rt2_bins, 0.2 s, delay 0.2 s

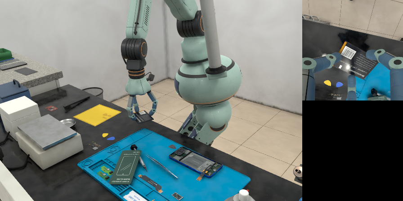R 219 403 60, 0 0 -100, -46 89 0, 58, tips 0 -33 145, 35 18 146, -34 17 146. Camera 120 1379 557, 5 -91 -42, -100 -2 -7

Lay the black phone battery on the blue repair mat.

0 122 140 128 129 129 100 178 128 128 128 128 128 128 128 128 128
